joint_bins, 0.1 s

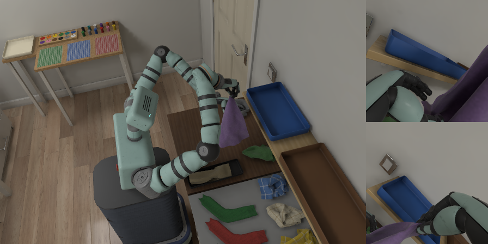R joints 128 37 -49 75 122 -141 114, 514 -16 1329, 17 0 -98, 98 0 17, 0, tips 13 36 105, 19 42 106, 3 40 106. L joints 132 69 -123 116 124 20 63, 539 33 1138, 0 -97 -26, -100 1 0, 38, tips 13 -14 104, 18 -64 105, 3 -65 105. Torso joints 203. Base. Camera 181 -884 2262, 8 64 -76, 97 -22 -9

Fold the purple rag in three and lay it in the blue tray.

128 128 128 128 128 128 128 0 128 128 128 128 128 128 128 128 128 129 127 126 129 129 130 126 100 128 124 128 128 132 128 128 132 128 128 128 128 128
